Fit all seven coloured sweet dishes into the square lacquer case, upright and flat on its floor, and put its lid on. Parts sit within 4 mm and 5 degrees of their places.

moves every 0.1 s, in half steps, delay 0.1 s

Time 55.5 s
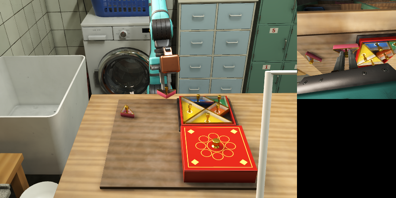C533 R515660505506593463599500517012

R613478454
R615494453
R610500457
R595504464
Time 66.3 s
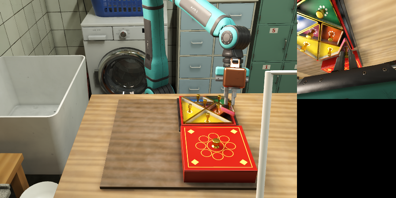C533 R568659472494593463598500482013

R499534503
R499530503
R499524503
R499522503
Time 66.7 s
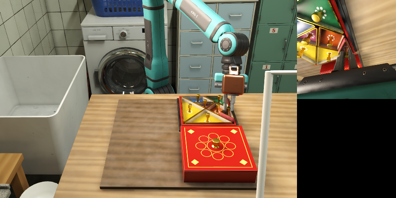C533 R568665471494593463598500482013

R499518503
R499512503
hold
R499500503
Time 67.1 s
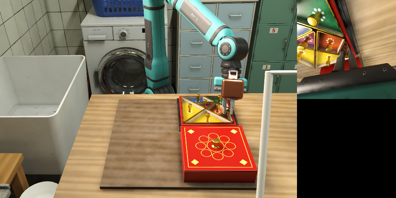C533 R568669471494593463598500482013

hold
hold
R499498503
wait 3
R499498503500500500521
hold
hold
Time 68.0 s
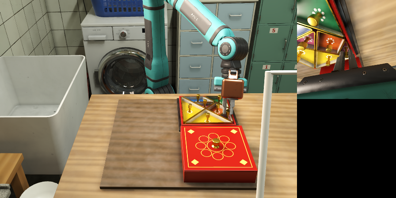C533 R568669471493592462598500482021

hold
R498494501
R498486501
R497472499
R496450495500498500500
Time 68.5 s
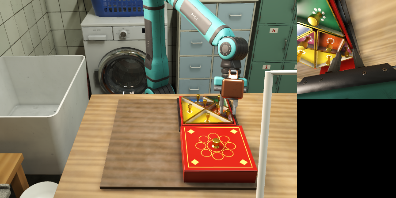C533 R568668471493593463598500482034

R489434481500494500515
R475430454500486500500
R463440426498478501500
R454462406498474501500
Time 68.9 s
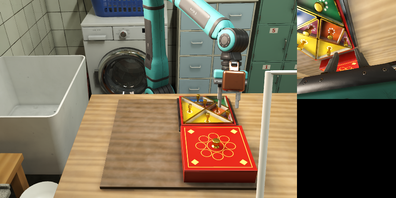C533 R566659468495593463599500486049

R451480398498472501500
R448492395498470501500
R448494395496470501500
R449496399496472501500
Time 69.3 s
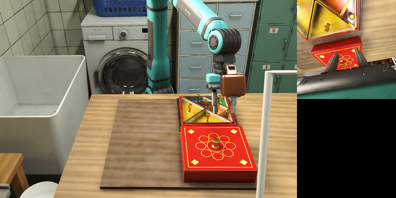C533 R558654450502593462600500503049

R455498408498474501500
R461502425498478501500
R469502443497482499500
R480502462
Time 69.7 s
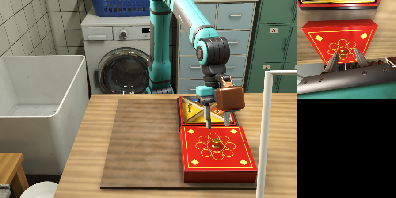C533 R550654433508592462598500520049

R488502479498494501500
R495502491
hold
R498496501
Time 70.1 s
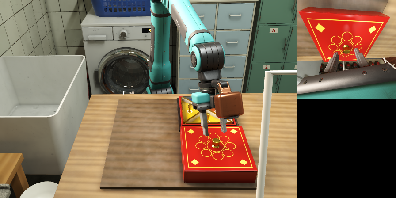C533 R548655427510592462597500526049

hold
hold
R501508496
R502516489
R503526484
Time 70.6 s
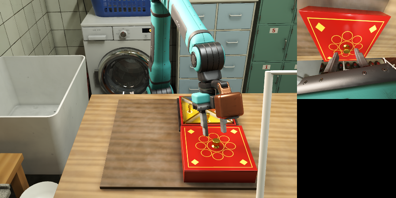C533 R547655427510592462597500525049

R504528488
R502526493
R501518497
R498510501
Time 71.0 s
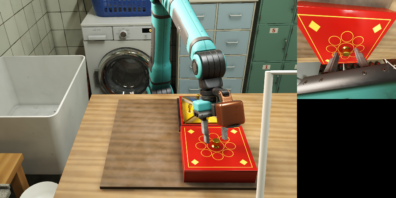C533 R548661424510592462597500525049

R499502503
hold
R499496503499500498460
R499496503499500498460
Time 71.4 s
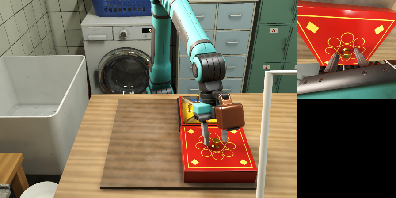C533 R548662424510592462597500525049

R499498503500500500462
hold
hold
hold
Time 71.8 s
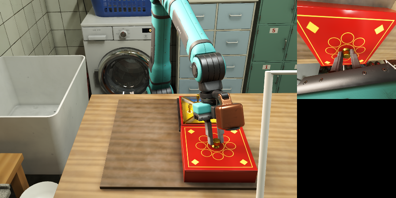C533 R548662424510592462597500525023

R498488501
R499476503
R499452509
R498434520
R500424547
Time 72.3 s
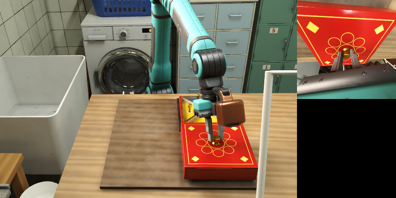C533 R548658425510592462597500525023

R501430574
R502450601
R502472614
R502488620
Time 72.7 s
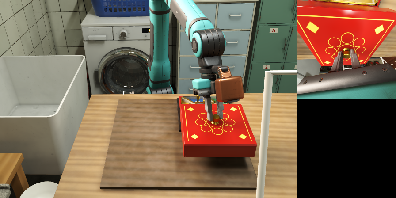C533 R549647438510592462597500525023

R503494622
R503496622
R502498620
R503498616
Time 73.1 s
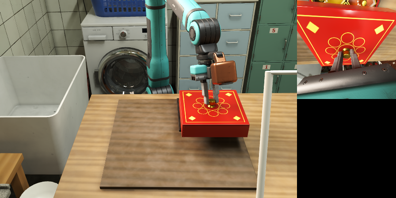C533 R549647459510592462597500525023

R503498609
R501500593
R501502576
R502504552
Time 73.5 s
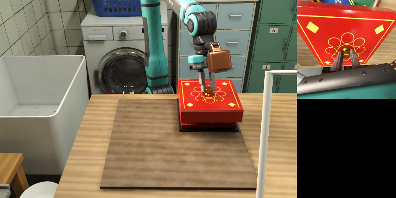C533 R550647478510592462597500525023

R501504534
R500504517
hold
hold
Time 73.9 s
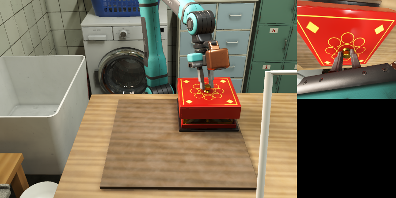C533 R550648483510592462597500525023

R501496502
hold
R501498502
R501506502
R501516502
R501526502
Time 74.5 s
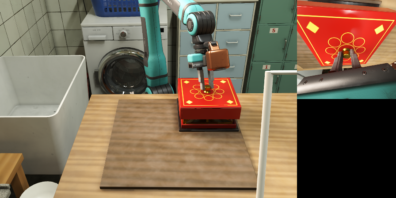C533 R550649483510592462597500525023

R501532502
R501532502
R501528502
R499524503
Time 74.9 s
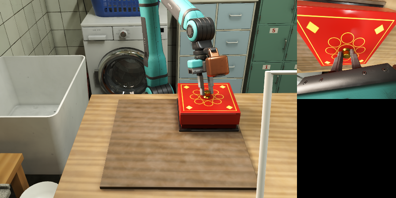C533 R550655483510592462597500525023

R499520503
R499516503
R501512502
hold
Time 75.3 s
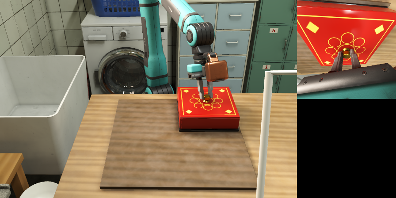C533 R550659483510592462597500525023

hold
hold
R501500502499500498525
hold
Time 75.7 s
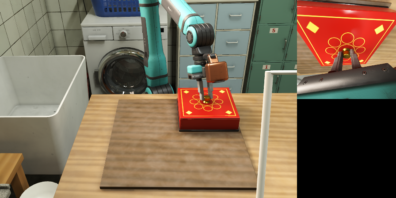C533 R550660483510592462597500525027

R499498503500500500500
hold
R499492503
R501486502
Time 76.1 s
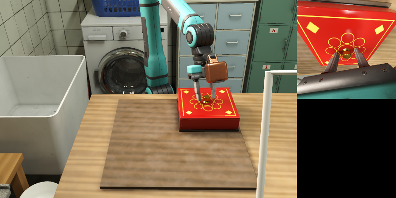C533 R550660483510592462597500525048

R500468506
R498448511
R494426525
R489410540
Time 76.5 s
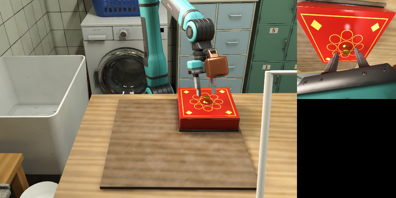C533 R550654484510592462597500525048

R486406556
R484412563
R484426563
R485440554
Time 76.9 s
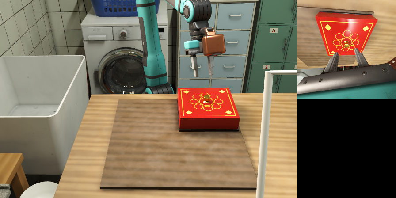C533 R547638494510592462597500525048

R489456542
R494470530
R496482518
hold
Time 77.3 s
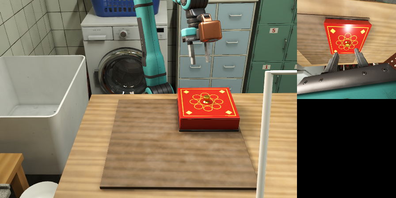C533 R545631501510592462597500525048

hold
R501498502
hold
hold
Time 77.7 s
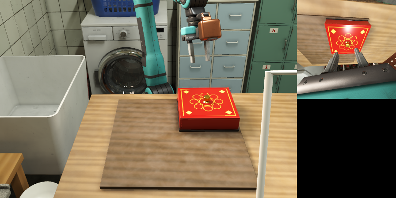C533 R545630501510592462597500525048

hold
hold
hold
hold
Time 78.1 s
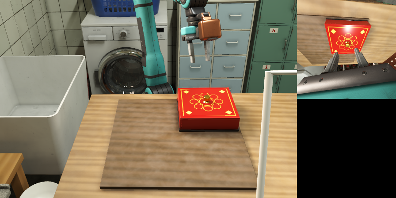C533 R545630501510592462597500525048

done
